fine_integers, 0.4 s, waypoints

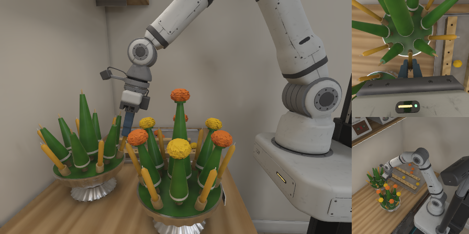R 604 57 978, 25 6 -97, 12 -99 -4, 12. Base. Camera 441 547 1156, 3 -96 -26, -100 -4 0
60403,5742,97833,-30614,-1705,-3963,1155,0,0,0

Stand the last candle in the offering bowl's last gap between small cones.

60430,5749,97679,-30654,-1708,-3839,2769,2,-2,0
